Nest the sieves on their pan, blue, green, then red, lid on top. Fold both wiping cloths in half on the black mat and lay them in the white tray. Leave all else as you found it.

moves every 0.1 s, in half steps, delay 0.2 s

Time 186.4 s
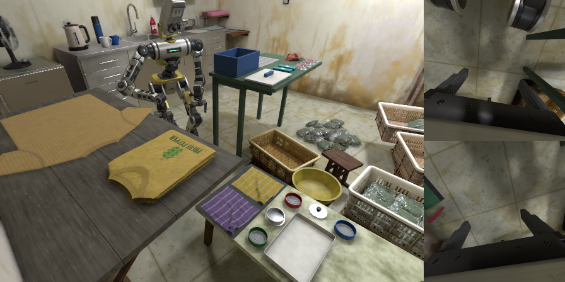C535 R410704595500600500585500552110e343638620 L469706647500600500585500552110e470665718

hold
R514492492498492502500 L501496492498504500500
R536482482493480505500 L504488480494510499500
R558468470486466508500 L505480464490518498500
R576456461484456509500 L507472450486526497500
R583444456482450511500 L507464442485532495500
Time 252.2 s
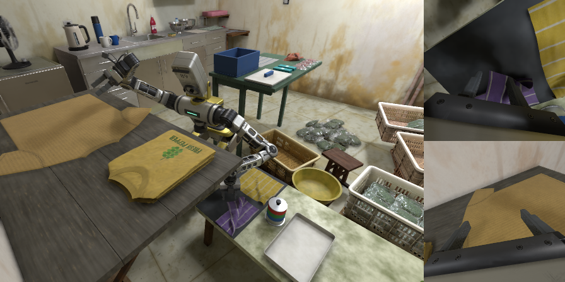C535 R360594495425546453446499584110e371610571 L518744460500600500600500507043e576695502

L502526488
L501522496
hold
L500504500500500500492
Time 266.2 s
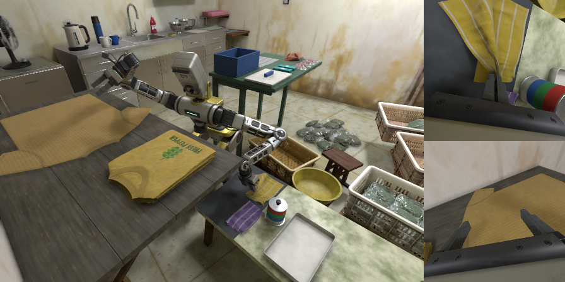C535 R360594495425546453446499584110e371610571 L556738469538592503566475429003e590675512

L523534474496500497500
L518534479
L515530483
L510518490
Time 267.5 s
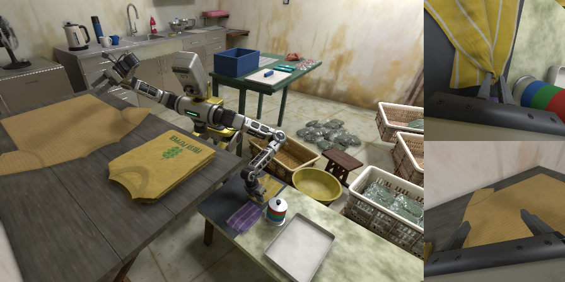C535 R360594495425546453446499584110e371610571 L564749460541591499565471430016e589677510

L525482474474500475506
L528464471471500472500e500502502
L521456496476492485506e500518533
L506460542488478508500
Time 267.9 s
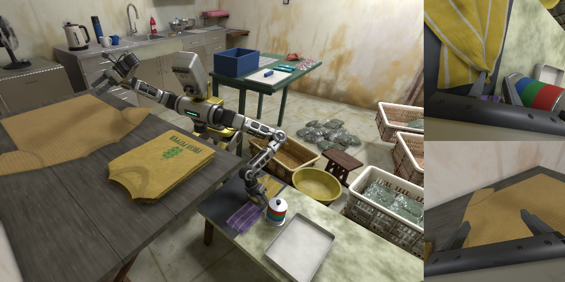C535 R360594495425546453446499584110e371610571 L567747457550586489561456434037e589676509

L499472581495466526503
L493488602497456536500
L491500614496452542504
L489502616496452542500
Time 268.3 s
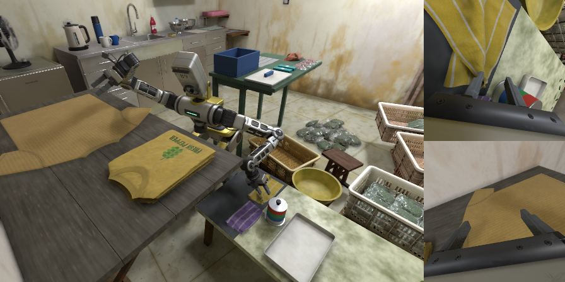C535 R360594495425546453446499584110e371610571 L569738466547587489575453452046e590681523

L489502612496452542503
L491504606496452542500e426506645
L491510594497456536500e408520625
L491520572499466528500e407532586
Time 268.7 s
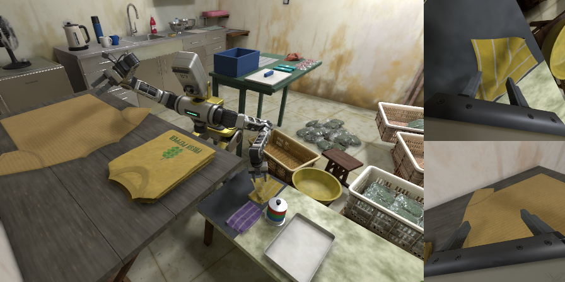C535 R360594495425546453446499584110e371610571 L567738491519598498597481485053e582685556

L494524546501478518500e428532548
L496518520502490509500e460526517
L499512504502498502503e484518501
L500506500e494510499
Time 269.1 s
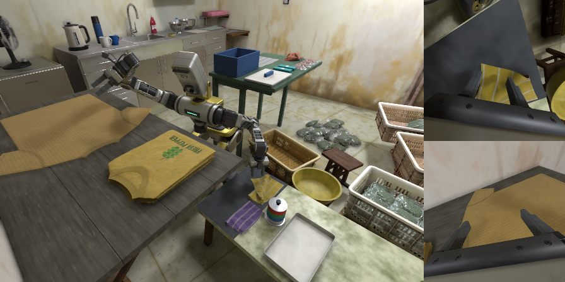C535 R360594495425546453446499584110e371610571 L565742505501600500600499508053e564690576

hold
hold
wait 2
L491500494500494500500
L482504488500486500489
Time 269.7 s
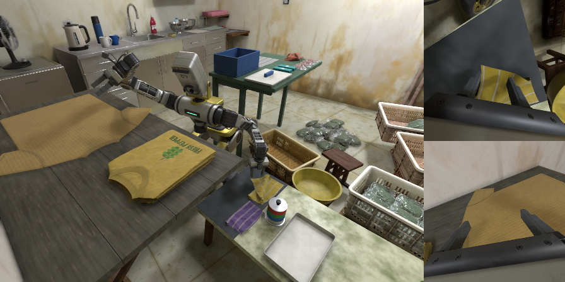C535 R360594495425546453446499584110e371610571 L565743505500600500600500508056e561693576

L476514485500484500500
L476522485500484500488
L485528493
L494530499
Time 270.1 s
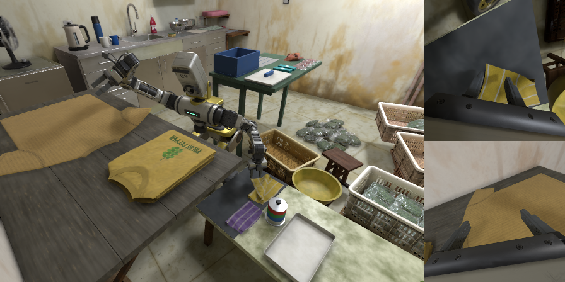C535 R360594495425546453446499584110e371610571 L562744503500600500599500515045e560696574

L498526500
L500520498
L500512500
L502504500500500500492
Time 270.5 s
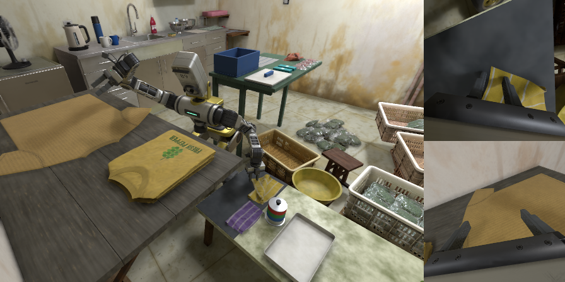C535 R360594495425546453446499584110e371610571 L560750502500600500598500520035e558699573

L504502501
L506502501500500502492
L510502502
L510504502500500500492
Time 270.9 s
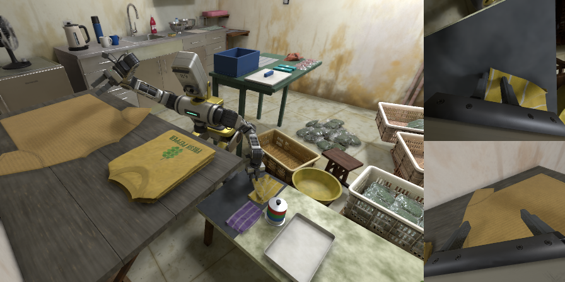C535 R360594495425546453446499584110e371610571 L560751502501600501598499519027e558699573

L510504502
L510502502500500500494
L512502502500500500494
L509504504
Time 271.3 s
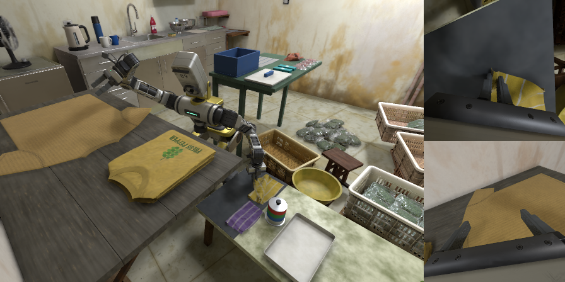C535 R360594495425546453446499584110e371610571 L561751502500600500598500519011e558698574

L509504504
hold
hold
hold
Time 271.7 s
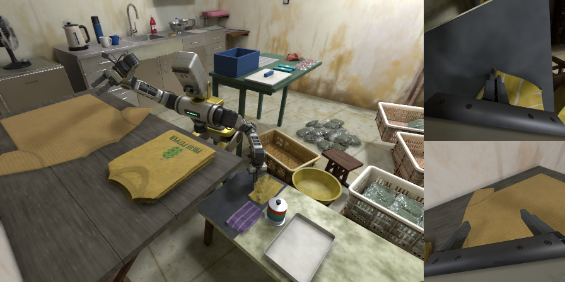C535 R360594495425546453446499584110e371610571 L563751502500600500598500519003e559698574

L508484499500504498500
L516466499500510498500
L523454496500522500500e523482494
L530452493500530500500e518494489
